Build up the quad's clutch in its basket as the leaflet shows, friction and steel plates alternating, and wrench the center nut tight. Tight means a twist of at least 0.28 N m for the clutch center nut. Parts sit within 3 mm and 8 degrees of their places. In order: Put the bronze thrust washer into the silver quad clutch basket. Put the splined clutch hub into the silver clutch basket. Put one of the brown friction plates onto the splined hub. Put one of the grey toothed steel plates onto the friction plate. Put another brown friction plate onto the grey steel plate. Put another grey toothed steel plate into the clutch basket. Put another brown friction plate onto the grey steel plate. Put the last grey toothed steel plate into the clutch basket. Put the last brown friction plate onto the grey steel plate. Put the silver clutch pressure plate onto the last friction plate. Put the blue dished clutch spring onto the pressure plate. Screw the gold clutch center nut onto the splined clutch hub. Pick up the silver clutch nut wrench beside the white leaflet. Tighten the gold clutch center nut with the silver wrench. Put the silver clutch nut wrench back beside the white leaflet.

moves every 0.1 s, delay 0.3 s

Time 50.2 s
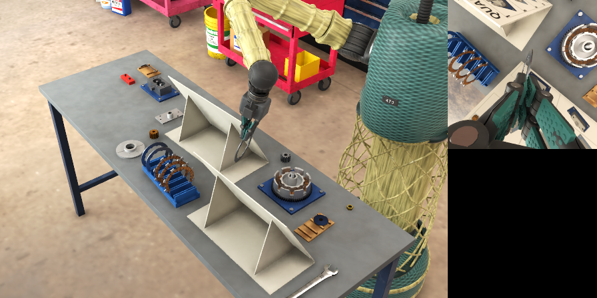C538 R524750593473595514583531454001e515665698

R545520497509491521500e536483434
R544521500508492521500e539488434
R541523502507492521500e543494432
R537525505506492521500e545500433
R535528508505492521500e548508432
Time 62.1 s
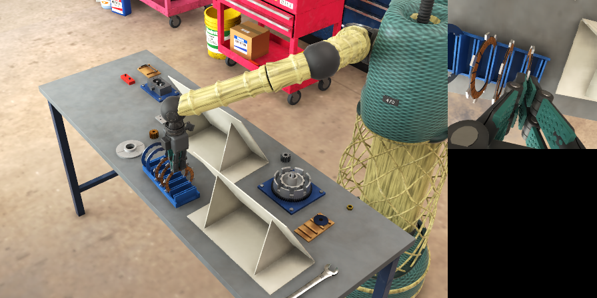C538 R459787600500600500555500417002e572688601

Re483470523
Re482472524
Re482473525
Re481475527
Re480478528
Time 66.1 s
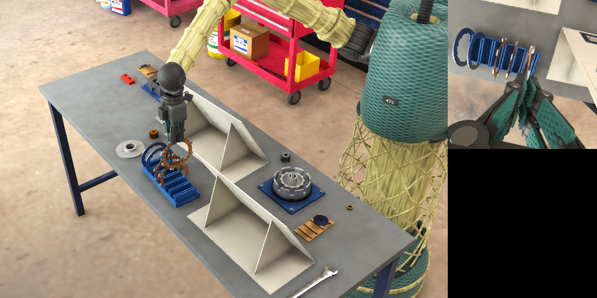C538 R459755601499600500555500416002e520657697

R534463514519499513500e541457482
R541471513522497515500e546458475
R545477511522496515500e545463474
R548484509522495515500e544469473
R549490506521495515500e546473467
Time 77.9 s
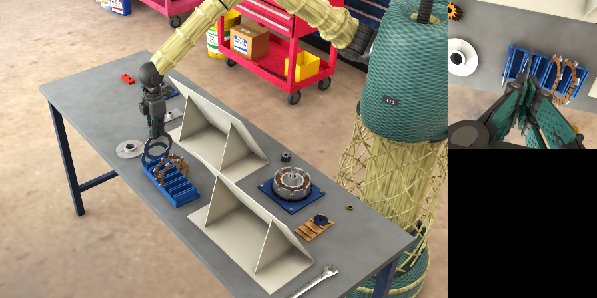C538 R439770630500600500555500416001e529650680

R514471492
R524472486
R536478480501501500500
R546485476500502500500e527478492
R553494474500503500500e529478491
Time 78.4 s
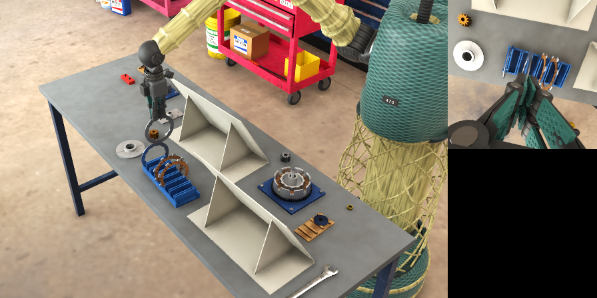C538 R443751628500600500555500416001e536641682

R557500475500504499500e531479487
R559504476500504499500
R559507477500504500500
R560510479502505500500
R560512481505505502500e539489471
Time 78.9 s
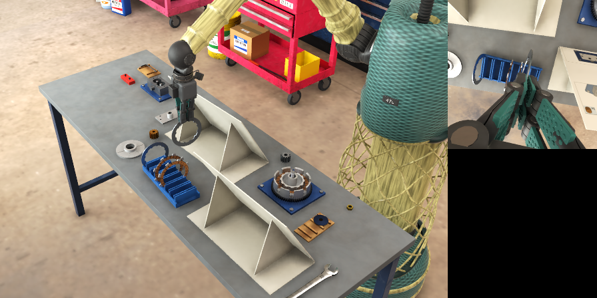C538 R473747613499600500550500413001e556626674

R558513482514504506500e543494461
R558515484522504510500e545502450
R558517484527504512500e542511445
R558518484529504513500e535519446
R557519486529503513500e524526448
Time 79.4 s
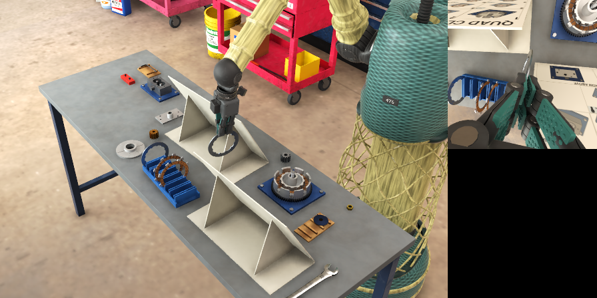C538 R505754603491598520541522411001e579622655

R556520487530502513500e513532451
R555522487530501513500e502540452
R554525487530501513500e494548453
R552528489529501512500e493556451
R548530489528500511500e494561452
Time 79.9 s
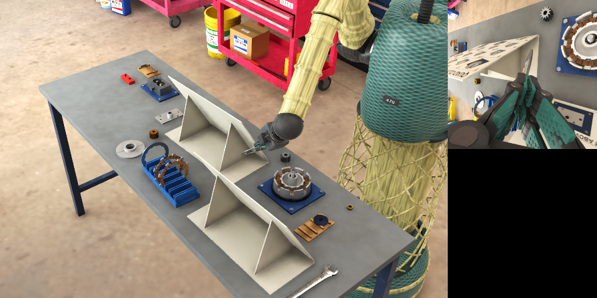C538 R534763595474572564527569433001e590632632

R543532491523500510500e503559456
R535535493516500507500e504554465
R524534496509500504500e490545478
R513533498e487535486
R504529499501501500500e493525490
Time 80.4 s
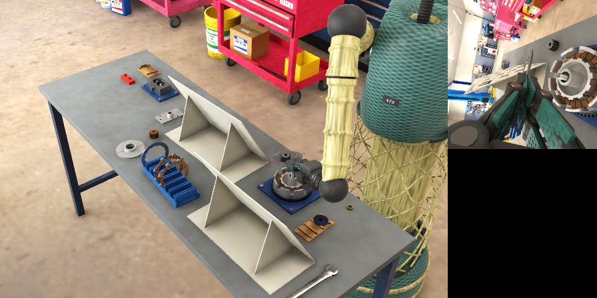C538 R561781589463526589509597476001e590666604

R502524500e497520492
R501516500e498513495
R500510500
hold
hold
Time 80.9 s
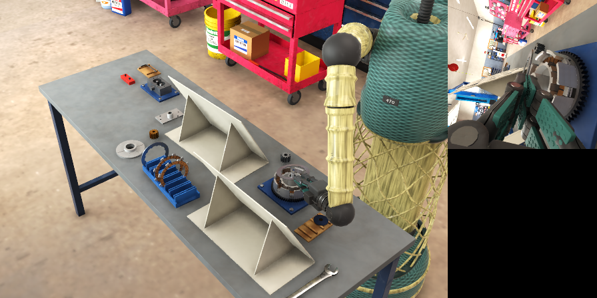C538 R565795588463522590507598479001e586679598

hold
R500503501
R500506501501500500500
R500507501
R500508500
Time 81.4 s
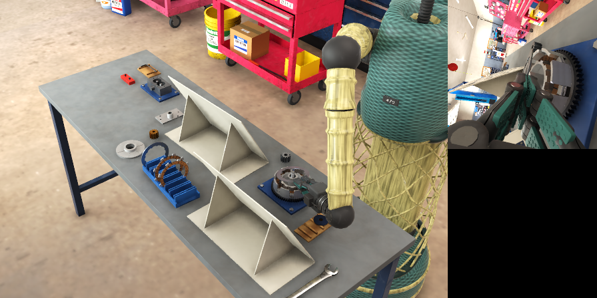C538 R565798588463522590507597479001e586681598

R501507500
R500505500
R500503500
R500501500500500501509
hold
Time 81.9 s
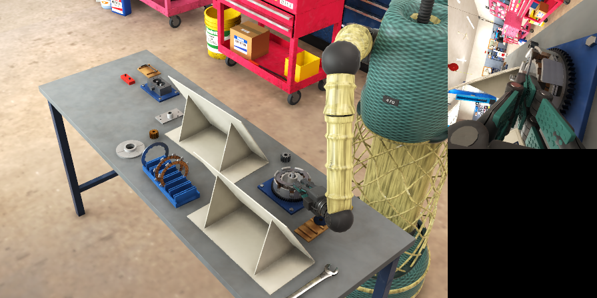C538 R565801588463521590507598480001e586685596

hold
R501499498
R502498496
R503498494
R504498493e499502500
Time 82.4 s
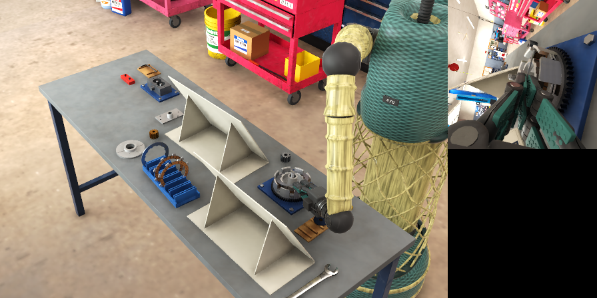C538 R565802588463521590507598480003e587685596

R503499494e499502500
R501499496
hold
hold
hold
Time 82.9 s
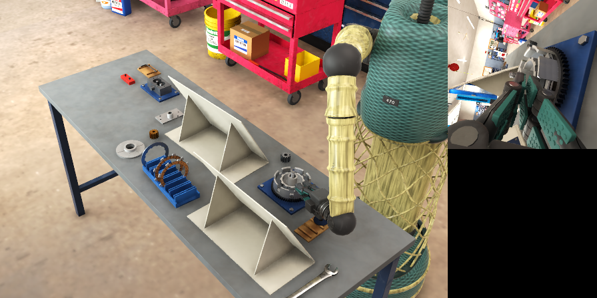C538 R566801585463521590507598480005e587686596

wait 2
R501496498
R501492497
R498488498
R492485501499500499500
R481483504497500498500e488481512
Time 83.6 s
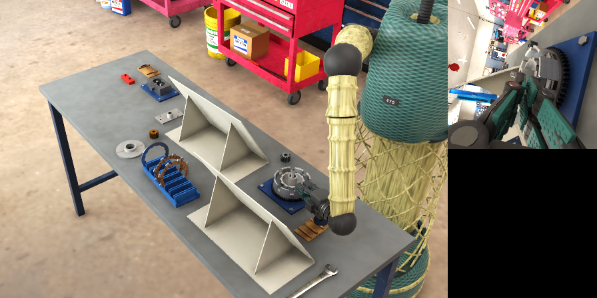C538 R566799584463521590507598480005e588685596

R471482508495500498500e480476518
R461479511490499496500e473466527
R453478513484498493513e466456539
R447477515481497491500e459452550
R443477515479496490500e455454558
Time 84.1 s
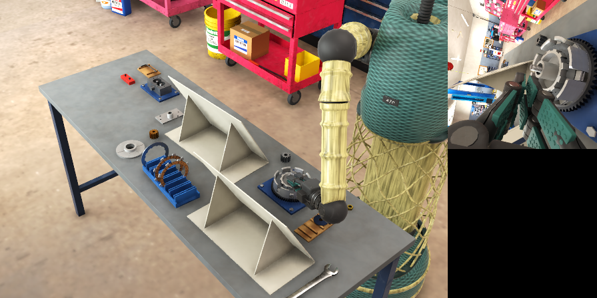C538 R557791586463528589510596474005e583677601

R441479515478496490500e454459564
R441481515478496489500e453467569
R441483514479496489500e452475572
R440485514479496489500e451484575
R440489514479497489500e453494574
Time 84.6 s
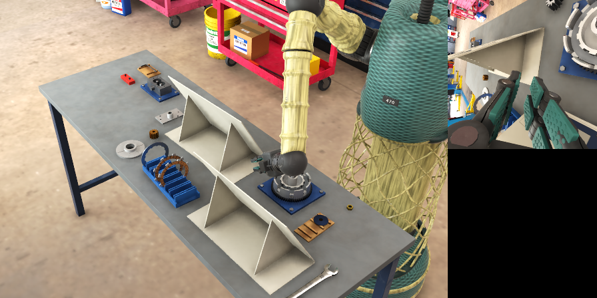C538 R523778595468568566529573439018e556650637

R441492513480497489500e467495563
R440495511480496488500e482494547
R440496510480496488500e487497537
R441499508480496489500e478509538
R444502507482497489500
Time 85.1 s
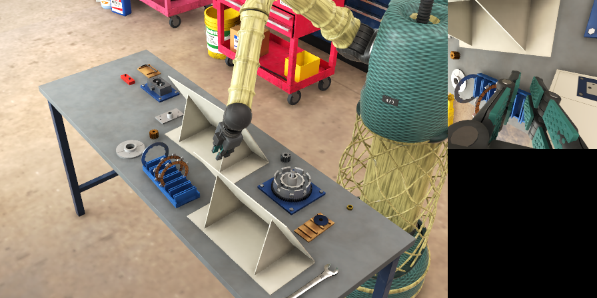C538 R493773603480591536545541420018e538646668

R450506506486498491500
R457508504490498494500
R468507501494499497500
R478506499497500499500
R488506499
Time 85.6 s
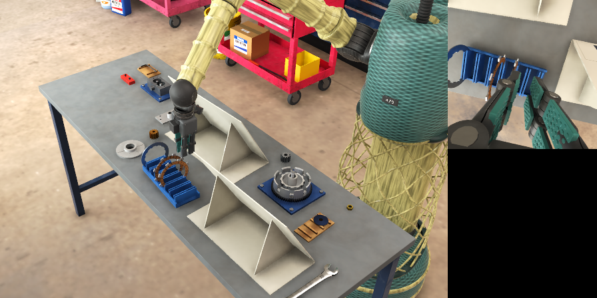C538 R463775608498600504554505416018e524654690

R494507500
R497504500
hold
hold
hold
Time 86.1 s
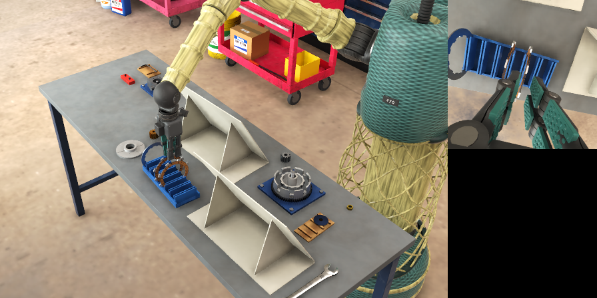C538 R453778608500600500554500416018e517663692

hold
hold
R500502500
R501505500
R502510499500499500500
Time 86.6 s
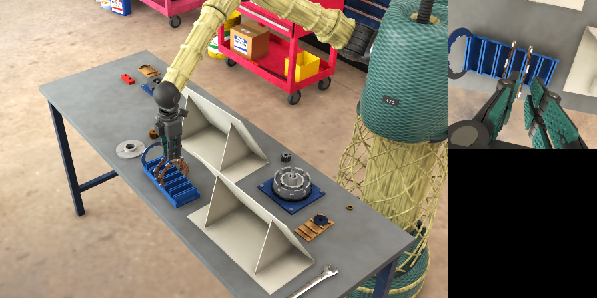C538 R453778608500600500554500416018e517663692

R502515499e495509500
R501516500e495509500
R500514501
R501509500
R501505499
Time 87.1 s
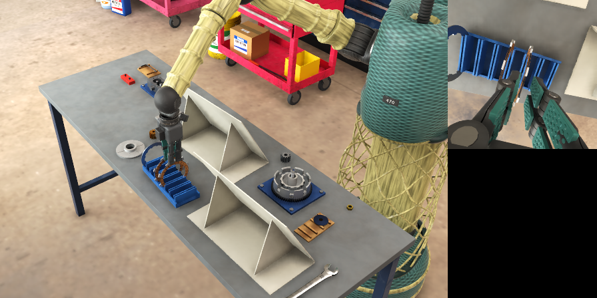C538 R454784608500600500555500417018e516665691

hold
hold
R501500500500500500482
hold
R501499500
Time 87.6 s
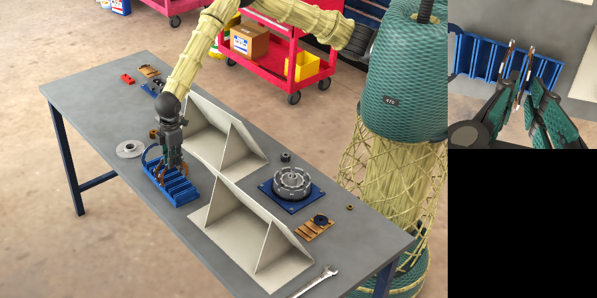C538 R453788608500600500555500417018e515667690

hold
hold
hold
R501495500
R501489500
R501480500
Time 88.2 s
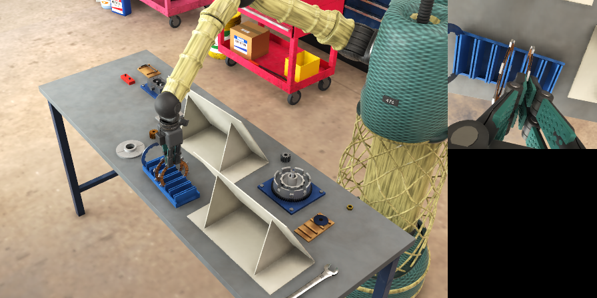C538 R453788608500600500555500417002e515667690

R501472499
R501462499
R501456500e508483511
R501455500e508485511
R501461500e508486508
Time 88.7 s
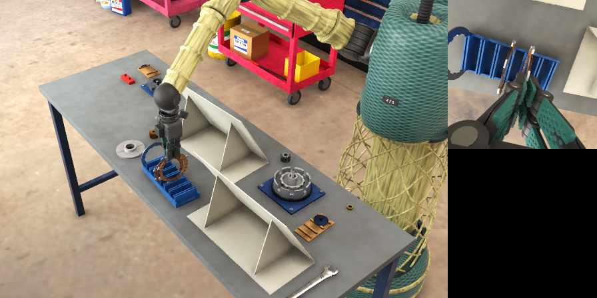C538 R454775608500600500555500417002e518661693

R503471499
R508479498
R518489497501501500500
R528496495501502501500
R538501493505503503500
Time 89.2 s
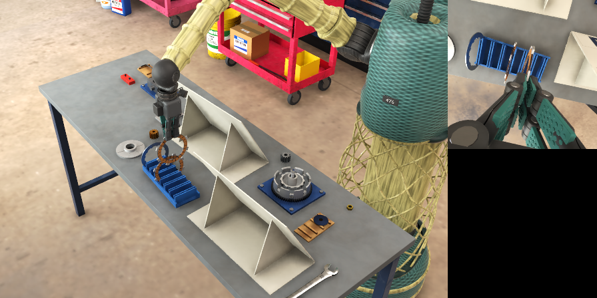C538 R454758608500600500555500417002e521655697

R547502491509505506500e525475477
R556505491515506509500e523481471
R561507491520507511500e519490464
R560510491522508511500e526491448
R559512490522508510500e537490434
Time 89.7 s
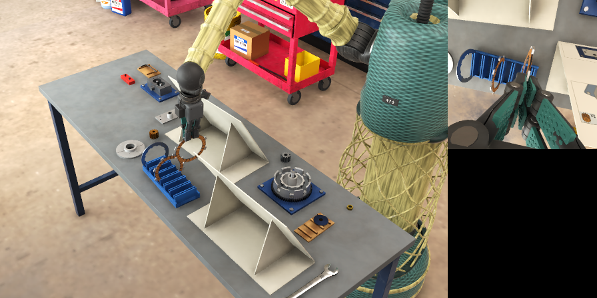C538 R477757604492599514548516414002e533643689

R561514489523508510500e544495426
R562516490524508510500e545505423
R561519490524508509500e544515424
R560521489524508508500e542524426
R559523489524507507500e540533430
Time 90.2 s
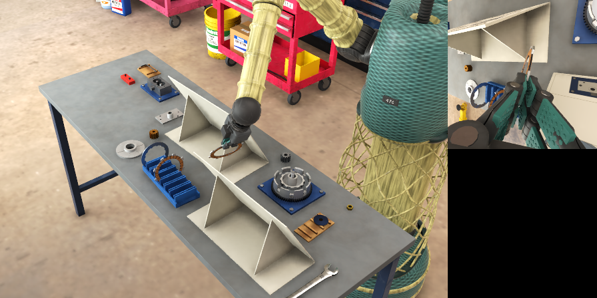C538 R510764598478581555528559424002e552640654

R559524488524505507500e531541438
R557524488524503507500e529546443
R554525489523502506500e533547447
R548525490519501505500e531544456
R541523490514500504500e526538466
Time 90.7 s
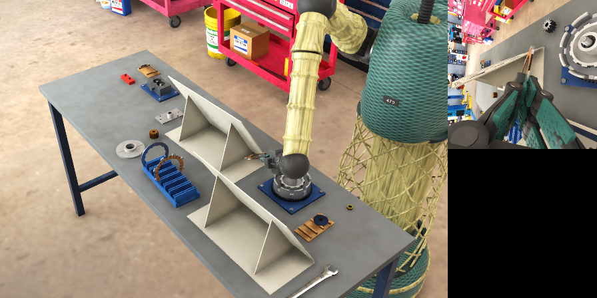C538 R539775592477549584512587452002e569653624

R532522493508500502500e518530476
R523522495504500501500e511524484
R512522497
R504522499
R500517500
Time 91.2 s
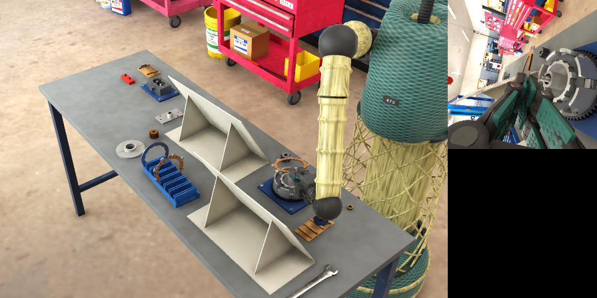C538 R561788587474523594505597477002e583674602

R500511501500500499500
R500505501
R500501500500500500500
hold
hold
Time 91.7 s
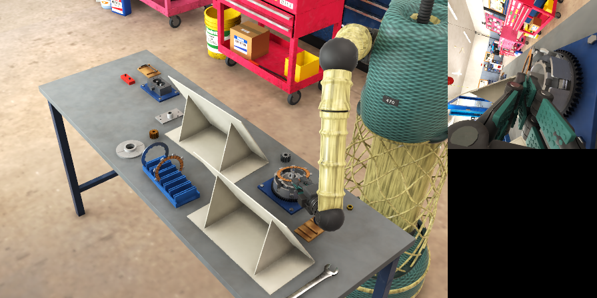C538 R563797586475523594505597478002e584683598

R500502501
R500505501
R499508501501500501500
R499509500e496509498
R500507500e496507499
R500505500
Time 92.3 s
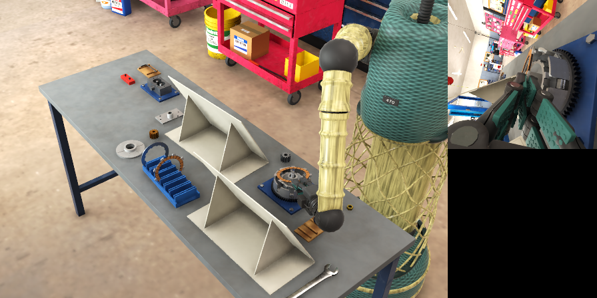C538 R563798587475523594505597478002e584684597

R500503500
R500501500500500500510
R500500500
hold
R501499497
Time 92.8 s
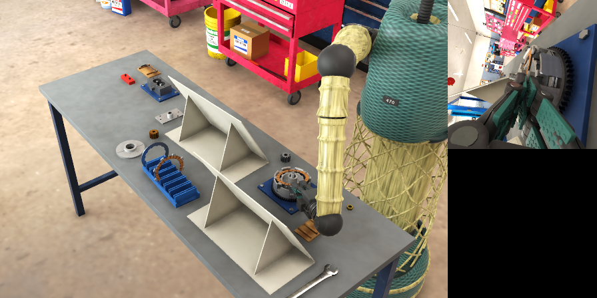C538 R563801587475522594504598479002e583687596

R502498494500500500505
R503497491
R504499489499500500495
R503499491
R501498495
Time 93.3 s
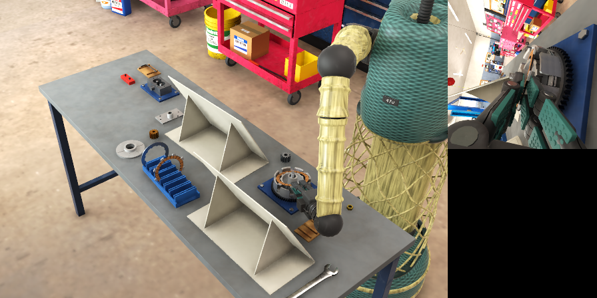C538 R563801586475521595504598479013e584687596

hold
hold
R501500500
hold
R500499499
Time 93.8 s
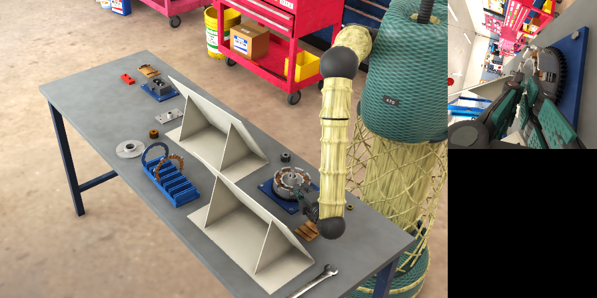C538 R564800582475522594504597478007e585688595

R500496498
R500492498
R497486499
R492482501e495486507
R482481507498499499500e489480512
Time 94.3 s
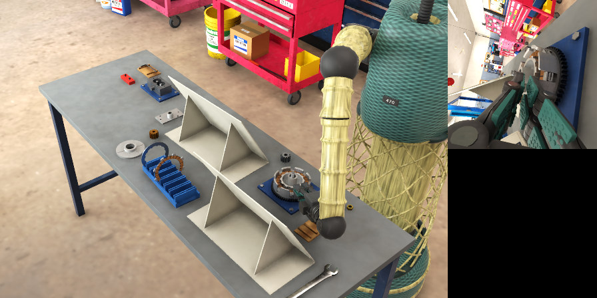C538 R564799581475522594504597478007e585688595

R471481512496499498500e484476516
R461479516492498497500e478468524
R454478519488497497511e473459533
R449478521485496496500e468456541
R446479522483495494500e466455548
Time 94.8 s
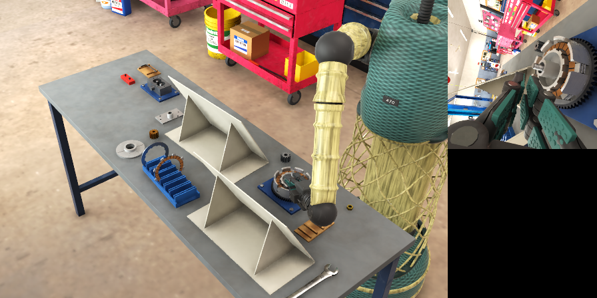C538 R552788586474529592507596472007e579675604

R444480522482495493500e464457554
R444480522482495493500e463462558
R444482522482494493500e463468562
R444484522482494493500e462474565
R443486522482495492500e462481568
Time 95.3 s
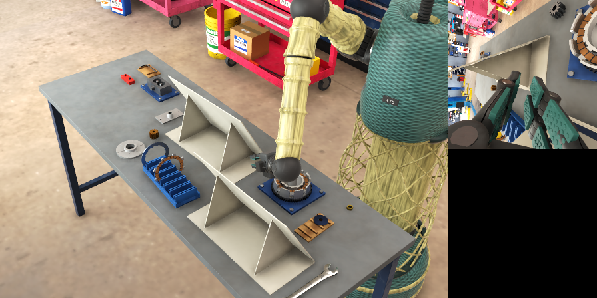C538 R522777599472559576520581445018e560652631

R442488523482495492500e461488570
R442492523483495492500e461497571
R442495523483494492500e461505571
R442500524483494491500e461513572
R443503525483495490500e462521570
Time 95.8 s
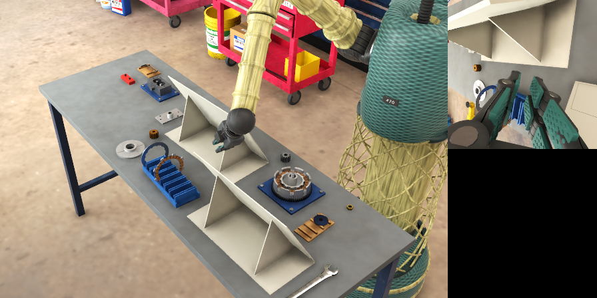C538 R494771610475582551535557426018e543644661

R443507526483495490500e464530567
R443509526484495491500e467536563
R447510524485496491500e471539554
R452510522487498492500e476539543
R459509520491499494500
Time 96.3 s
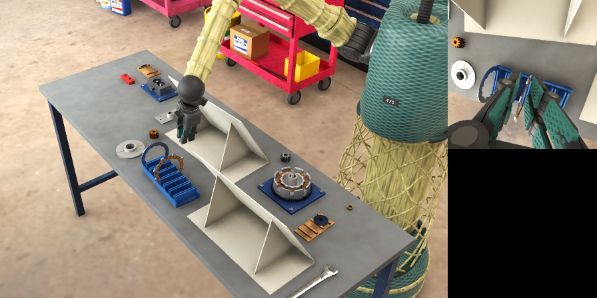C538 R459773626490598517552520417018e519657706

R465508517494500497500
R474508512496500499500
R481508509498500499500
R488506505
R494505502
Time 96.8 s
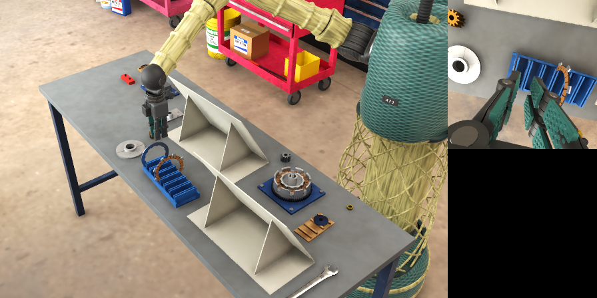C538 R437778637500600500554501416018e511673720

R498503501
hold
hold
hold
hold
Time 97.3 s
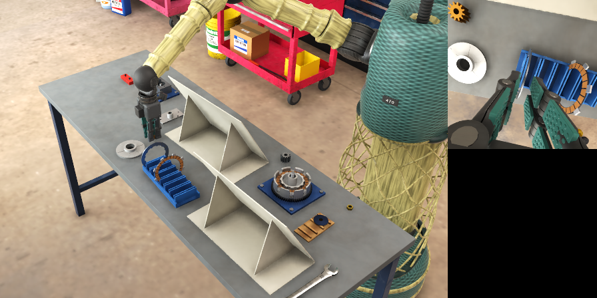C538 R434781639500600500554500416018e509676719

hold
hold
R502498499
hold
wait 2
R500502500
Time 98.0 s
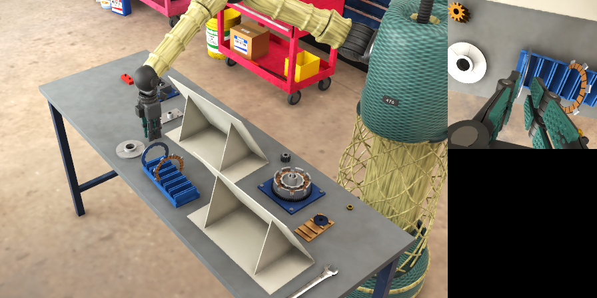C538 R434781638500600500554500416018e509676719

R500505499
R501510499e497507500
R501514499500499501500
R501516500
R501514500
R501509499
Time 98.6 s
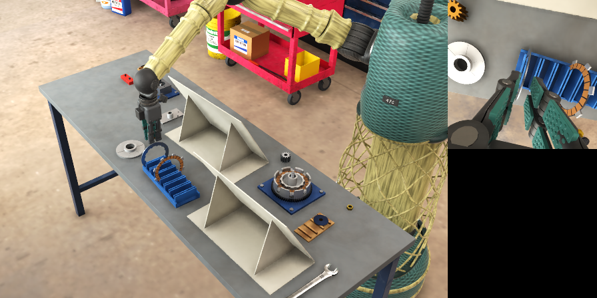C538 R434785638500600500555500416018e508678719

R501505499
hold
hold
R501499500500500500482
hold
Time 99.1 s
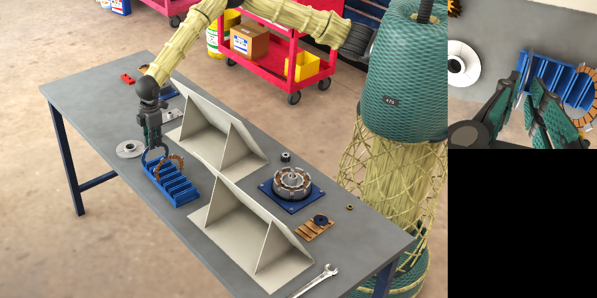C538 R434790638500600500555500417018e508680718

hold
hold
hold
hold
hold
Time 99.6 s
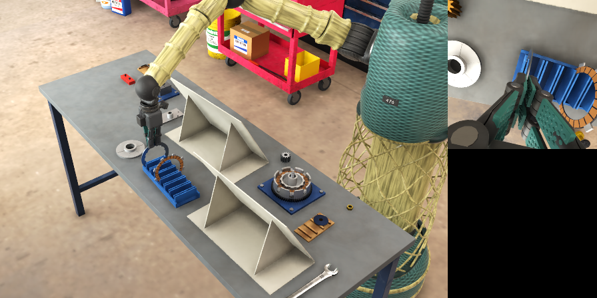C538 R434790638500600500555500417002e508680718

hold
R501495500
R501489500
R501480500
R501471499e504491506
R504462498
R508457497501500501500
